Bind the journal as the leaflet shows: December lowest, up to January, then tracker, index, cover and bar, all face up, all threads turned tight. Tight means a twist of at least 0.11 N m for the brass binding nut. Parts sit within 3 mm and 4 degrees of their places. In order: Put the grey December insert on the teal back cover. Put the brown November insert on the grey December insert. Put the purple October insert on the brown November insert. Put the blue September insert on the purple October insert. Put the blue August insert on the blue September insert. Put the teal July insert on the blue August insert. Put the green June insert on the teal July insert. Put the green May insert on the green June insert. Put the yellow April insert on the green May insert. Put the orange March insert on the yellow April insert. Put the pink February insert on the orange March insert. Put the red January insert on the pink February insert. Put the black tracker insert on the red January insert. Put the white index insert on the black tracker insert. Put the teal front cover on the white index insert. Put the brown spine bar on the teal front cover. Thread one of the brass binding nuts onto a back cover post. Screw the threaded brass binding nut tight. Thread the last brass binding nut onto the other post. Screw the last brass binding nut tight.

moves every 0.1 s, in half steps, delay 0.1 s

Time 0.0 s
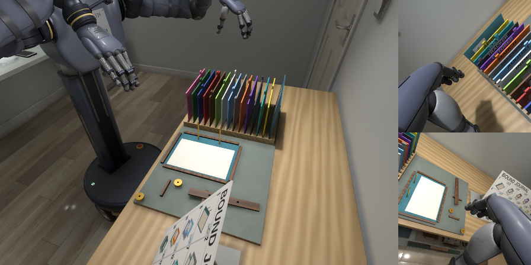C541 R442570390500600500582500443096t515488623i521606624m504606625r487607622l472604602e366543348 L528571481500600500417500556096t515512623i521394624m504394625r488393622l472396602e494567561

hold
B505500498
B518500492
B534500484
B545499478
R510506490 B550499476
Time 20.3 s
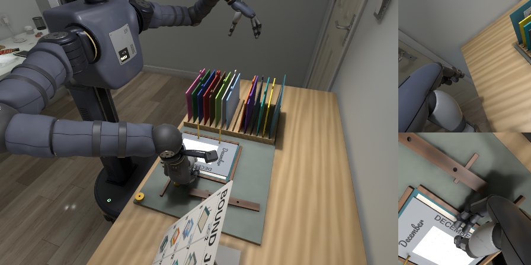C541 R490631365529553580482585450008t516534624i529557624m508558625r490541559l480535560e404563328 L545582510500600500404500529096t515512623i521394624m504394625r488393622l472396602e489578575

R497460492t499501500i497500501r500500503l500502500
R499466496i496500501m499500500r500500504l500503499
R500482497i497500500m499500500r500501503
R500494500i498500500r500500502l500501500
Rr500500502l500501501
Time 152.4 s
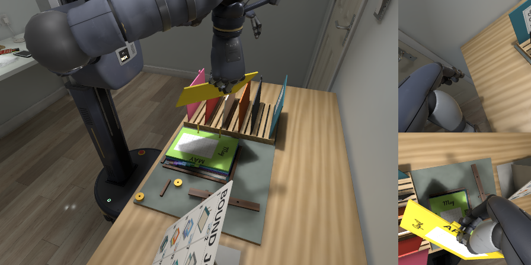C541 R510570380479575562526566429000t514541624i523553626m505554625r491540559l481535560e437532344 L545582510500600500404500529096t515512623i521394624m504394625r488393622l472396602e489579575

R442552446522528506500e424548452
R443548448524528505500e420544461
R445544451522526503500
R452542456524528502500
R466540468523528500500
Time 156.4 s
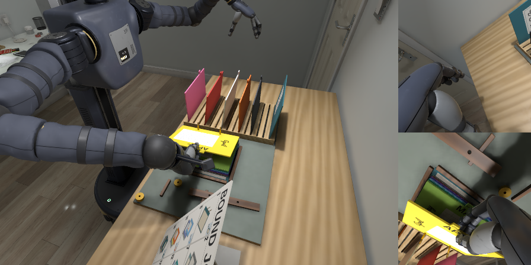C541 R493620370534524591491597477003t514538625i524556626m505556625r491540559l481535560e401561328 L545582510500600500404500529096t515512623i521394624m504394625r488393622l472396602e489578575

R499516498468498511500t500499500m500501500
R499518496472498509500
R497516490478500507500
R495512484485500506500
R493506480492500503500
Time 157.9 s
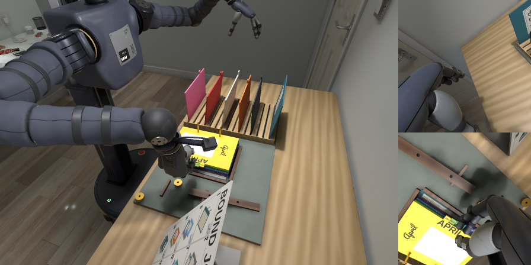C541 R489617360529553580482585450007t515536624i524558625m506558625r490540564l479538559e400557328 L545582510500600500404500529096t515512623i521394624m504394625r488393622l472396602e490579575

R500500500
R501498502e503490500 Le495492504
R502494506497496500500
R504490515493490500500
R508480527488484501500
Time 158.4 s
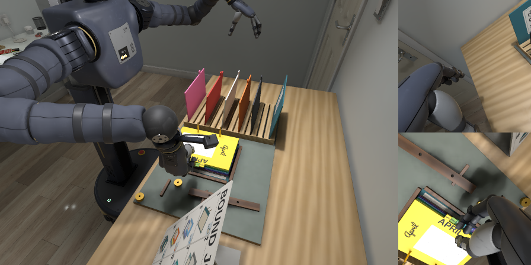C541 R489617361527554579483584448007t515536624i524558625m506558625r490540566l479539559e401555328 L545582510500600500404500529096t515512623i521394624m504394625r488393622l472396602e489578576

R513468538483478501500
R515464544478472501500
R516464548478470501500
R516464548478470501500
R515462549478472501500
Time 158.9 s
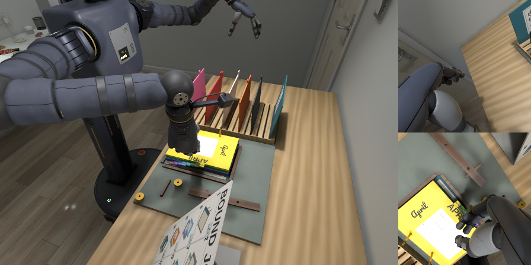C541 R493609372509568573496573432007t515536624i524558625m506558625r490540566l479539559e411550330 L545582510500600500404500529096t515512623i521394624m504394625r488393622l472396602e489578576

R515462549478472501500e556458520
R515464549478470501500
R516466548480470500500
R521468547480470500500
R527470545481472495500
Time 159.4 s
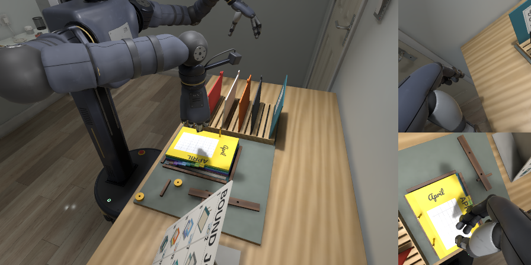C541 R496600384490581558516558420007t515536624i524558625m506558625r490540566l479539559e425541335 L545582510500600500404500529096t515512623i521394624m504394625r488393622l472396602e489578576

R531472544481470492500
R534474542483470491500
R536476541483470491500
R536478541483472491500e541472537
R536478541484472489500e536470538
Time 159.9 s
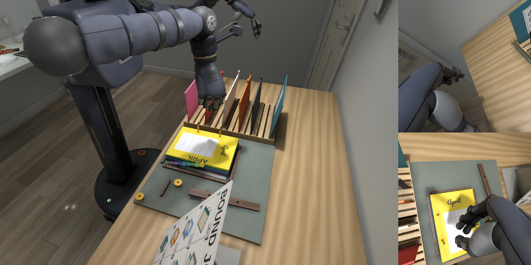C541 R505593395483591538542542420007t515536624i524558625m506558625r490540566l479539559e439533344 L545582510500600500404500529096t515512623i521394624m504394625r488393622l472396602e489578576

R534478542484472489500
R534476542483470488500
R534480542483470488500
R538484544484470489500
R543494550486470488500
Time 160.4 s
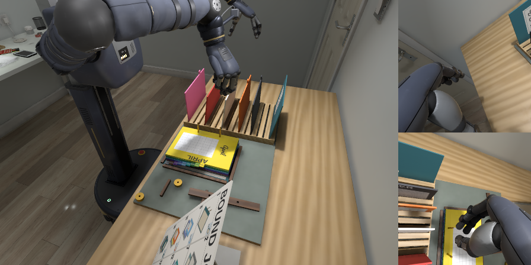C541 R515587405484597519567525430007t515536624i524558625m506558625r490540566l479539559e449527354 L545582510500600500404500529096t515512623i521394624m504394625r488393622l472396602e489578576

R548504556488470487500
R552514561489468486500e541500547
R554520564492468486500e541504547
R555522566494468485500e541512547
R554522564494470485500e538516547
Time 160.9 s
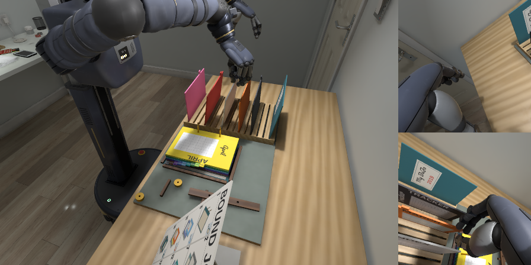C541 R527589419491599506585510448007t515536624i524558625m506558625r490540566l479539559e460526366 L545582510500600500404500529096t515512623i521394624m504394625r488393622l472396602e489578576

R545524556494476489500
R534526545496482491500
R522520529
R509514516
R502506506
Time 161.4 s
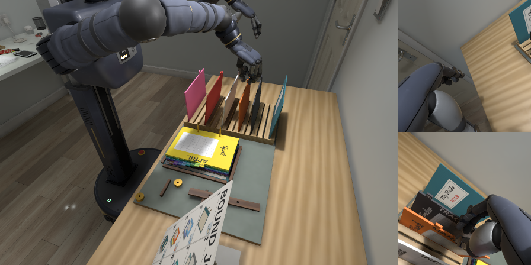C541 R539596433500600500594500466007t515536624i524558625m506558625r490540566l479539559e468531376 L545582510500600500404500529096t515512623i521394624m504394625r488393622l472396602e489578576

hold
hold
R499500498500498500500
R499502498
R499508498
R499514498
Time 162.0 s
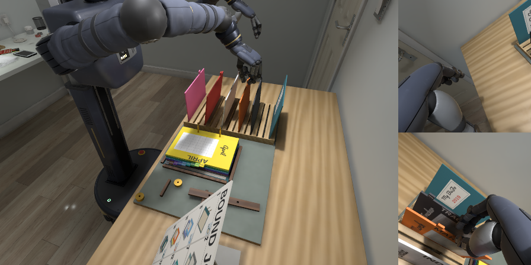C541 R539597433500600500594500467007t515536624i524558625m506558625r490540566l479539559e468531377 L545582510500600500404500529096t515512623i521394624m504394625r488393622l472396602e489578576

R500518497
R500520497
R500516500
R500512500
R502512499
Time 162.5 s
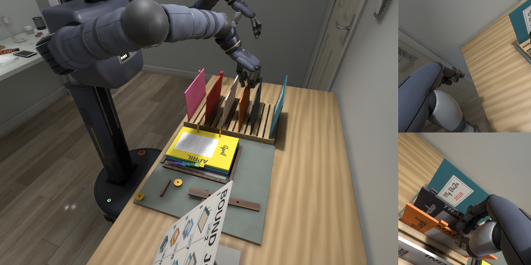C541 R539601433500600500594500466007t515536624i524558625m506558625r490540566l479539559e469534377 L545582510500600500404500529096t515512623i521394624m504394625r488393622l472396602e489578576

R503512500
R503512500
R500512500e502500503
R499508498
hold
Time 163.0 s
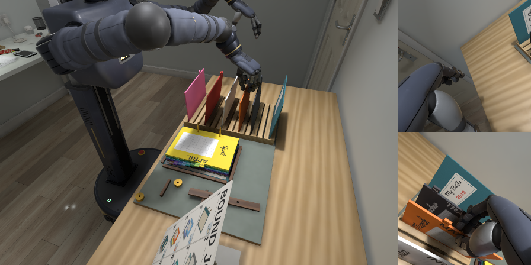C541 R539605433500600500594500466007t515536624i524558625m506558625r490540566l479539559e470535377 L545582510500600500404500529096t515512623i521394624m504394625r488393622l472396602e489578576

hold
Rt500505500i500496500m500495500
hold
Rt500505500i500496500m500495500
Rt501500500i500496500m500500499
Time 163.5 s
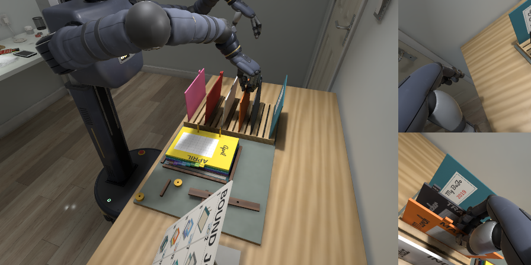C541 R539605433500600500594500466002t515538625i524555625m506555626r490540566l479539559e470535377 L545582510500600500404500529096t515512623i521394624m504394625r488393622l472396602e489578576

Rt502513495i499495498m499494497r500500499l500500499
Rt503527488i497489495m499488493r500500497l500500498
Rt505536481i496485492m498483491l501500497
Ri496484492r500500497
Rm497483491r500500497l501501497
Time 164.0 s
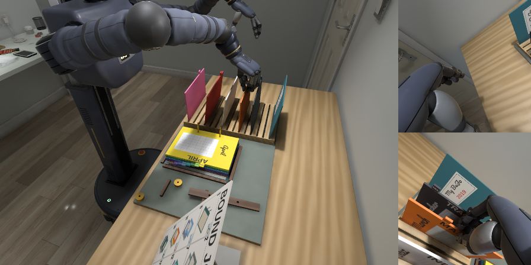C541 R539605433500600500594500466000t515540624i523553625m508553625r490540563l479539557e470535377 L545582510500600500404500529096t515512623i521394624m504394625r488393622l472396602e489578576

Rt504534482
Rr500500497l500500498
Rr500501497l500500498
hold
Rl502498503
Rr500500499l502498503
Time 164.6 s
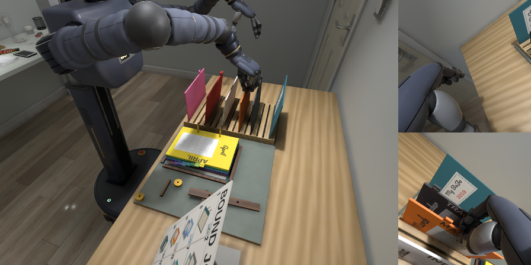C541 R539605433500600500594500467000t515540624i520553625m507553625r490541559l479540554e470535377 L545582510500600500404500529096t515512623i521394624m504394625r488393622l472396602e489578576

Rl502498503
Rl502498503
Rl502498503
Rl502498503
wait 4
R500490500
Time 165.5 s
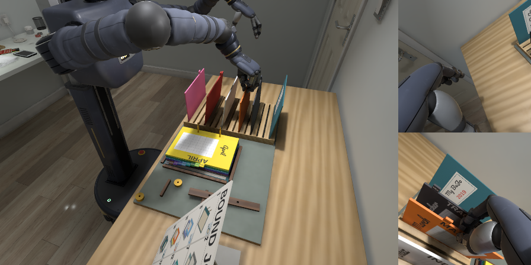C541 R539605433500600500594500467000t515540624i520553625m507553625r490541558l481535559e470535377 L545582510500600500404500529096t515512623i521394624m504394625r488393622l472396602e489578576

R500480500
R500462500
R498446501
R498422501e483462501
R499404498e480454503
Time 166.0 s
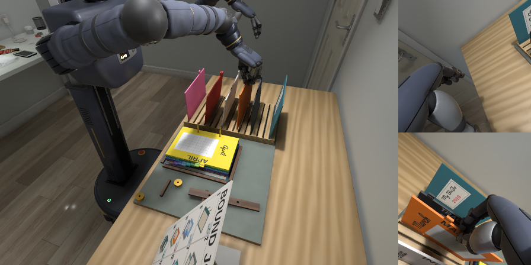C541 R539595433500600500594500467000t515540624i520554625m507553625r490541558l481535559e469532377 L545582510500600500404500529096t515512623i521394624m504394625r488393622l472396602e489578576

R499392498e478454504
R500390500e480456507
R498390501e481458512
R497396500e482460513
R492414489501506504500e483470508
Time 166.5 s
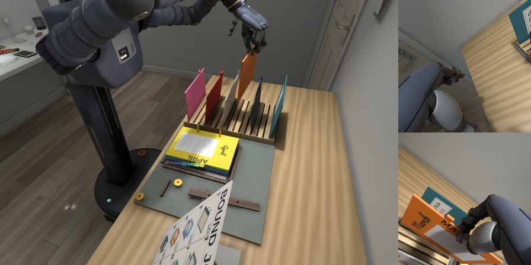C541 R539567433500600500594500466000t515540624i520554625m507553625r490541558l481535559e463520378 L545582510500600500404500529096t515512623i521394624m504394625r488393622l472396602e489578576

R486436475504512509500e484478499
R477468460507518512500e485488486
R470492447508524517500e485496476
R465508441510528520500e484504469
R464512439511528522500e483508465
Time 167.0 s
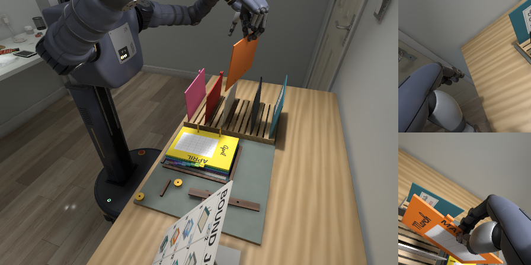C541 R533556424490599506587512453000t515540624i520554625m507553625r490541558l481535559e459515377 L545582510500600500404500529096t515512623i521394624m504394625r488393622l472396602e489578576

R464516439513528520500e483512461
R464518439515528519500e480514457
R464520439515528519500
R462520441515528519500
R461518439516528518500
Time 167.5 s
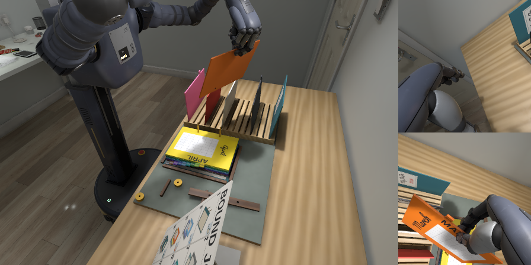C541 R522561408476594524568534435000t515540624i520554625m507553625r490541558l481535559e454518365 L545582510500600500404500529096t515512623i521394624m504394625r488393622l472396602e489578576

R461518439518528517500
R460518437518528514500
R460516437520528513500e457520450
R460516437520528513500e454520452
R461518439520528513500e456524455
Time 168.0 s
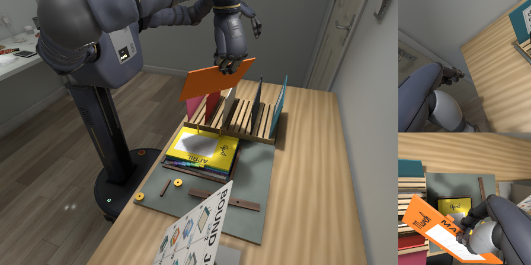C541 R512565392473584547543554428000t515540624i520554625m507553625r490541558l481535559e444525352 L545582510500600500404500529096t515512623i521394624m504394625r488393622l472396602e489578576

R461524439520528510500
R460532440522528509500
R458544439522528509500
R457552437523528507500
R457552440523528507500
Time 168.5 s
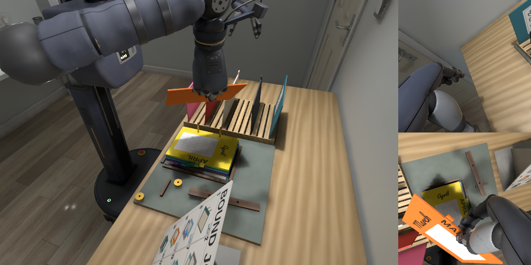C541 R501574377482571568519571432000t515540624i520554625m507553625r490541558l481535559e430534339 L545582510500600500404500529096t515512623i521394624m504394625r488393622l472396602e489578576

R459548443522528506500
R462544446522528503500
R465542451524528502500e434532480
R475540467523528500500e444530485
R484540482522526499500e454530489
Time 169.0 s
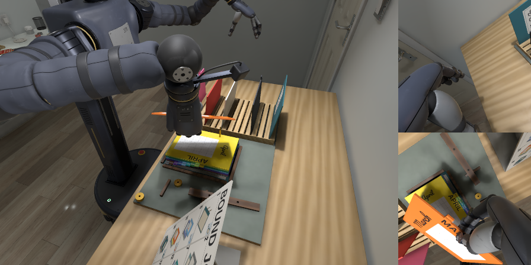C541 R492586363501553585500585447000t515540624i520554625m507552625r490541558l481535559e412546330 L545582510500600500404500529096t515512623i521394624m504394625r488393622l472396602e489578576

R492542493523528497500
R496544498523528497500
R494548499524528495500
R494550499524526495500
R496554498525518493500
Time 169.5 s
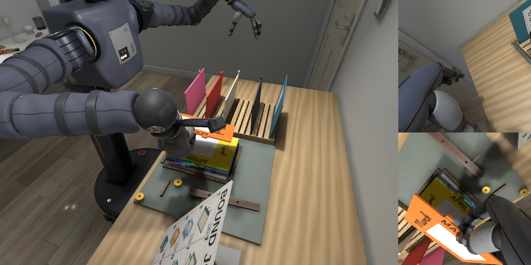C541 R491597362525533591492594467000t515540624i520554625m507552625r490541558l481535559e400554328 L545582510500600500404500529096t515512623i521394624m504394625r488393622l472396602e489578576

R499556498527512492500
R499548498522506493500
R500534500514502495500
R500516500508500497500
hold
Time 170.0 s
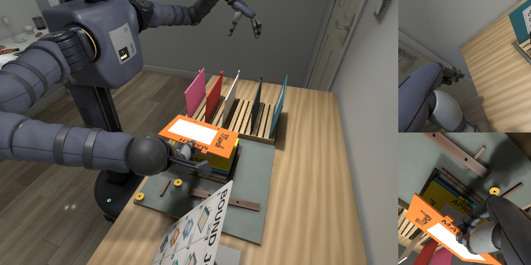C541 R491609362533515593495599486000t515540624i520554625m507552625r490541558l481535559e396560328 L545582510500600500404500529096t515512623i521394624m504394625r488393622l472396602e489578576

hold
hold
R500500500
R501502504499500496500
R501508512499500488500
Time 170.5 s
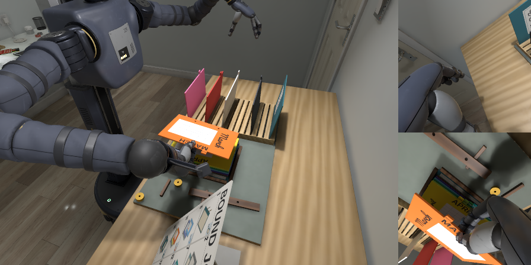C541 R491609362533514593496599487000t515540624i520554625m507552625r490541558l481535559e397560328 L545582510500600500404500529096t515512623i521394624m504394625r488393622l472396602e489578576

R503512520499498483500
R505516526501498484500
R505518526503500488500
R506518521
R504516512503500498500
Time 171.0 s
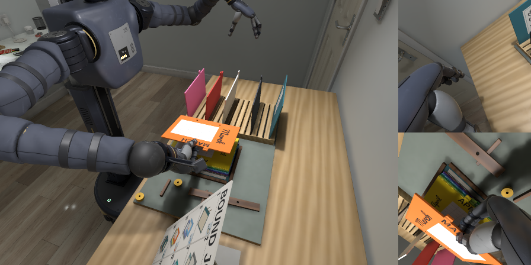C541 R492612367533510594508599487000t515540624i520554625m507552625r490541558l481535559e395561328 L545582510500600500404500529096t515512623i521394624m504394625r488393622l472396602e489578576

R502516506
R501518502
R500518500
R498516501
R500512503
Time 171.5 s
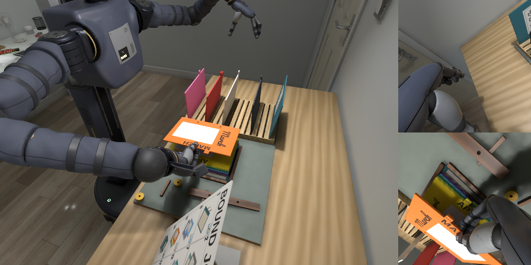C541 R492617369534508594509599488000t515540624i520554625m507552625r490541558l481535559e397563328 L545582510500600500404500529096t515512623i521394624m504394625r488393622l472396602e489578576

R501506502
R500502500
hold
hold
hold
R500500503497500502500t502518493i500492497m499492496l500500501
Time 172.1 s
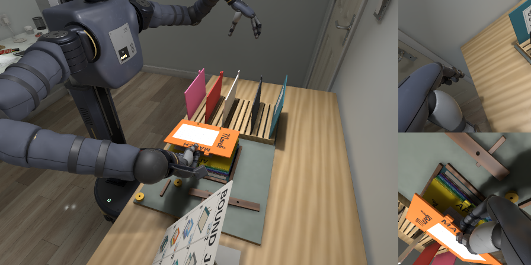C541 R492619369534508594509599488000t515540624i520554625m507552625r490541558l481535559e397563328 L545582510500600500404500529096t515512623i521394624m504394625r488393622l472396602e489578576

R502500506492500506500t500499500i500499500m500499500l500501500
R503500508487502512500t500499500i500501500m500501500l501500500e512486499
R502502506481502517500t500498500i499503500m500503500l501500500e514484499
R501502504477502520500
R500504503474504522500
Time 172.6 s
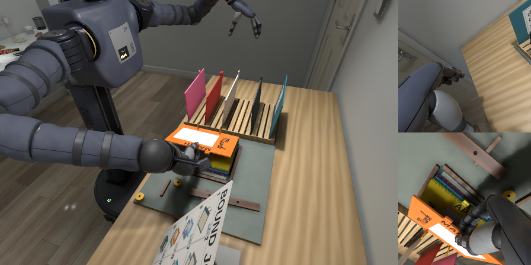C541 R493619370533520592500598479003t516537625i520556625m507554625r490541558l481535559e399561328 L545582510500600500404500529096t515512623i521394624m504394625r488393622l472396602e489577576

R502508499473504518500i501499500m500503500r500500502l500501500
R502512499475502514500t500499500i501500500r500498503l499502499
R499516498477500510500i502500500m499502500r500499506l499503500e522484503
R498518497480500507500i502501500l499503500
R497514490485500506500i502500500
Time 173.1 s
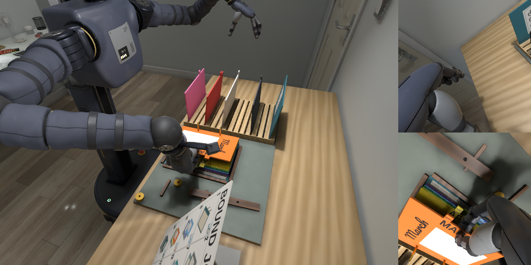C541 R493623370530545584485589457006t515536624i521557625m507558625r490540561l479536559e405557328 L545582510500600500404500529096t515512623i521394624m504394625r488393622l472396602e489578576

R495510486488500504500
R493506480494500502500i501499500
R491498479
R493480480
R495462486r500500501
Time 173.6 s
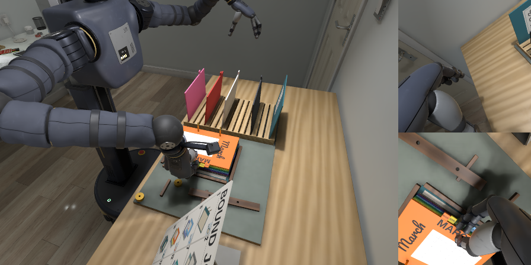C541 R491626365529553580482585450007t515536624i523557625m506559625r490540564l479538559e405556328 L545582510500600500404500529096t515512623i521394624m504394625r488393622l472396602e489578576

R497460492i500501500r500500502
R498466497l500501500
R499480498
hold
hold
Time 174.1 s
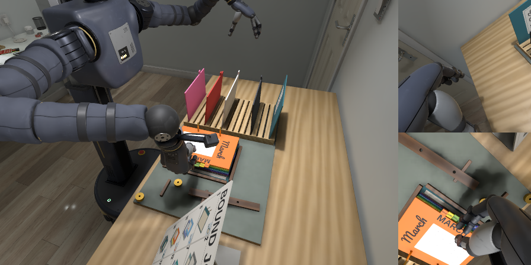C541 R490617363529553580482585450007t515536624i524558625m506559625r490540566l479539559e402555328 L545582510500600500404500529096t515512623i521394624m504394625r488393622l472396602e489578576

hold
R502496506497496500500
R505488514493490500500
R508478524486484501500
R511470534483478501500
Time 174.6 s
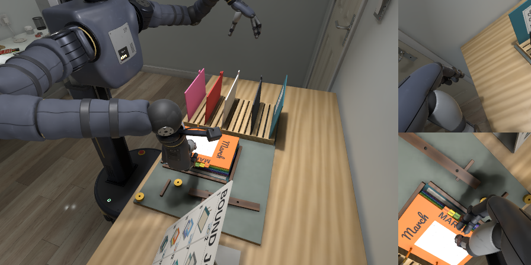C541 R491616365525556579485583446007t515536624i524558625m506559625r490540566l479539559e403555328 L545582510500600500404500529096t515512623i521394624m504394625r488393622l472396602e489578576

R511466542481472502500
R511464542478470501500
R513464540478472501500e551464514
R514464542478472501500e551460517
R513464543478470501500
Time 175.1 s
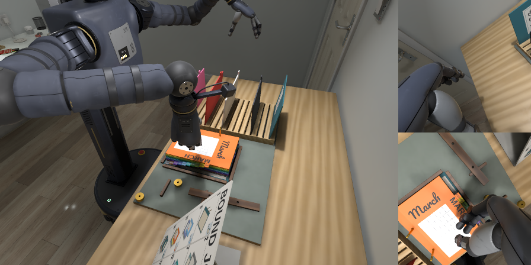C541 R494607375505571571499571429007t515536624i524558625m506559625r490540566l479539559e414548331 L545582510500600500404500529096t515512623i521394624m504394625r488393622l472396602e489578576

R511464544478470501500
R511466544480472500500
R509468546479472499500
R505470549480470497500
R501472554482470493500
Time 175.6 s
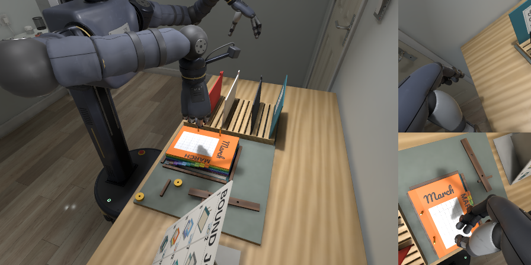C541 R496598387488584554520555419007t515536624i524558625m506559625r490540566l479539559e428538336 L545582510500600500404500529096t515512623i521394624m504394625r488393622l472396602e489578576

R497476555483470491500
R495478556483470491500e528464527
R495476556483470491500
R495476556484470489500
R495478556483470488500
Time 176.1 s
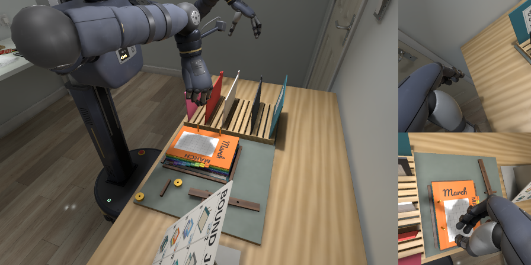C541 R495592401483592534547539421007t515536624i524558625m506559625r490540566l479539559e436529344 L545582510500600500404500529096t515512623i521394624m504394625r488393622l472396602e489578576

R495478556482470489500
R495478556483470491500
R493482560484470489500
R494494568486470488500e532470549
R492504576489470488500e538474554
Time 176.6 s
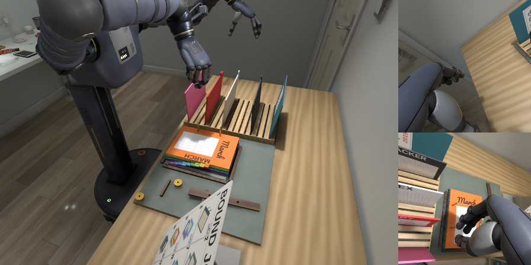C541 R494587416486598514571520433007t515536624i524558625m506559625r490540566l479539559e445522354 L545582510500600500404500529096t515512623i521394624m504394625r488393622l472396602e489578576

R493514583490470487500e545482559
R492520589492468486500e547486565
R492524589493468488500e546490568
R493522586495470486500
R493524573494476489500
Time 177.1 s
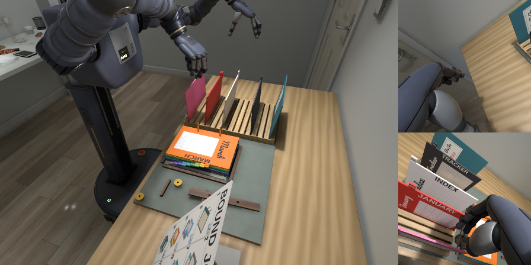C541 R492592439495600503589506456007t516536624i524558625m506559625r490540566l479539559e457516371 L545582510500600500404500529096t515512623i521394624m504394625r488393622l472396602e489578576

R496524558497482492500
R502520536499490496500
R503514518
R502508506
hold
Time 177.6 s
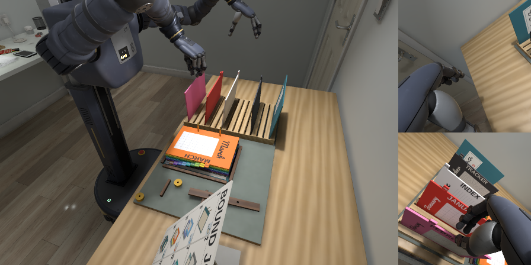C541 R492597450500600500594500466007t515536624i524558625m506559625r490540566l479539559e464518384 L545582510500600500404500529096t515512623i521394624m504394625r488393622l472396602e489578576

hold
hold
R499510498
R498520497500498500500
R499524498
R500520500
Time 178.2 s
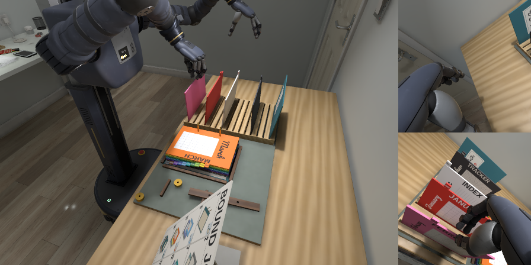C541 R492600450500600500594500467007t515536624i524558625m506559625r490540566l479539559e465519384 L545582510500600500404500529096t515512623i521394624m504394625r488393622l472396602e489578576

R502516499
R502514499
R502512499e502500506
R502512499
hold
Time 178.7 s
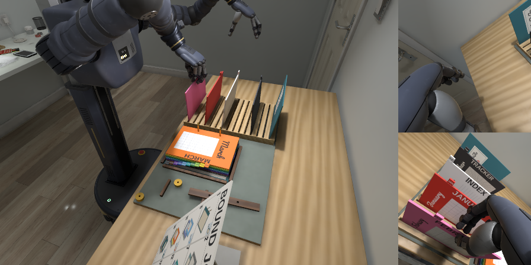C541 R493604450500600500594500467007t515536624i524558625m506559625r490540566l479539559e467521385 L545582510500600500404500529096t515512623i521394624m504394625r488393622l472396602e489578576

hold
hold
Rt500505500i500495500m500495500
hold
Rt499505500i500495500m500495500
Rt500502499i500499499m500499499
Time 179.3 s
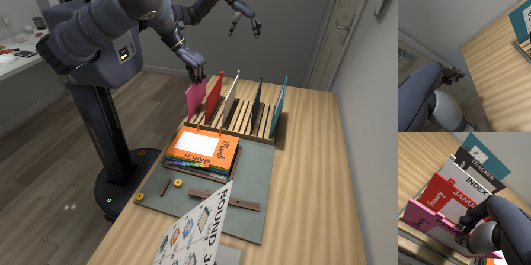C541 R493604450500600500594500467002t515538625i524555626m506555626r490540566l479539559e467521385 L545582510500600500404500529096t515512623i521394624m504394625r488393622l472396602e489578576

Rt501515494i498493497m500494496r500500499l500500499
Rt503528487i497487494m499488493r500500497l501500497
Rt505535481i496482492m498484491
R498500501m498484491r500500497l501501497
Rr500500497l501500498
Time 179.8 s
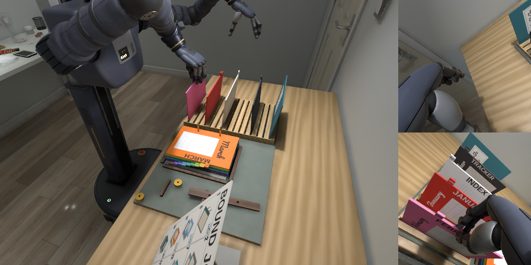C541 R493604450500600500594500467000t516541624i525554625m509554625r490540563l479539557e467521385 L545582510500600500404500529096t515512623i521394624m504394625r488393622l472396602e489578576

Rl500500498
Rr500500497l500500498
hold
Rr500501497l500501498
Rl502498503
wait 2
